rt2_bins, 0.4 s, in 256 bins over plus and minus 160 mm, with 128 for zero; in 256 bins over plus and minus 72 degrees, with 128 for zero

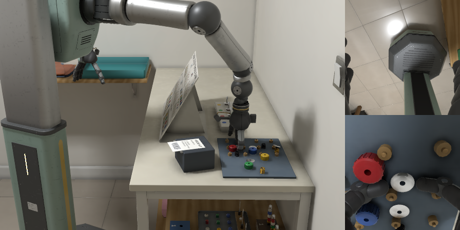R 245 -654 8, 0 0 -100, 91 42 0, 31, tips 0 -25 129, 23 100 131, 0 23 130, -23 102 129. L 454 171 112, 0 0 -100, 0 -100 0, 126, tips 0 76 145, 23 -74 147, 0 -74 147, -23 -74 147. Base. Camera -1171 -1075 721, 83 41 -37, 44 -90 -1

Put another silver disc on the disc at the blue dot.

0 128 128 128 128 128 128 205 128 131 127 128 128 128 128 125 128 128 128 128 128 128 128 128 128 128 0 128 128 128 128 128 128 128 128 128 128 128 128 128 128 128
